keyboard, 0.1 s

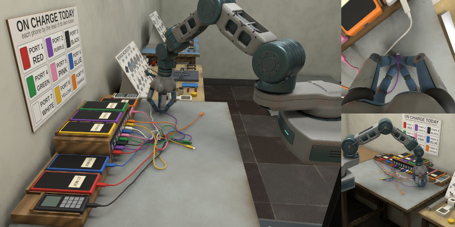R -42 509 1147, -11 99 8, 99 10 14, 22, tips 0 -21 158, 20 0 157, 0 20 157, -20 0 158. Base. Camera 530, 0 42 91, 100 0 0

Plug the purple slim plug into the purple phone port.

> x6 thumb 0 6 0 index -4 0 0 middle 0 -5 1 ring 6 0 -1
